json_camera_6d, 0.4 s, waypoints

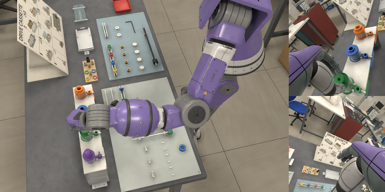R -60 -405 1087, 0 57 82, -99 -9 6, 96, tips 15 -12 123, 21 106 124, 4 106 125, -13 107 122. L -214 118 1096, 0 58 82, 85 43 -30, 21, tips 16 -27 125, 24 -64 125, 6 -63 125, -10 -42 58. Base. Camera 1141, 0 -57 -82
{"right": {"position": [-0.060, -0.405, 1.087], "rotation": [-0.111, 0.816, -0.567, -0.994, -0.092, 0.063], "gripper": 0.096, "thumb": [0.015, -0.012, 0.123], "index": [0.021, 0.106, 0.124], "middle": [0.004, 0.106, 0.125], "ring": [-0.013, 0.107, 0.122]}, "left": {"position": [-0.214, 0.118, 1.096], "rotation": [0.524, -0.696, 0.491, 0.851, 0.430, -0.300], "gripper": 0.021, "thumb": [0.016, -0.027, 0.125], "index": [0.024, -0.064, 0.125], "middle": [0.006, -0.063, 0.125], "ring": [-0.010, -0.042, 0.058]}, "base": [0.000, 0.000, 0.000]}

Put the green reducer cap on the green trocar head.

{"right": {"position": [-0.060, -0.405, 1.087], "rotation": [-0.111, 0.816, -0.567, -0.994, -0.092, 0.063], "gripper": 0.096, "thumb": [0.015, -0.012, 0.123], "index": [0.021, 0.106, 0.124], "middle": [0.004, 0.106, 0.125], "ring": [-0.013, 0.107, 0.122]}, "left": {"position": [-0.214, 0.119, 1.097], "rotation": [0.525, -0.696, 0.491, 0.851, 0.430, -0.301], "gripper": 0.028, "thumb": [0.016, -0.023, 0.124], "index": [0.024, -0.068, 0.125], "middle": [0.006, -0.066, 0.125], "ring": [-0.010, -0.042, 0.058]}, "base": [0.000, 0.000, 0.000]}
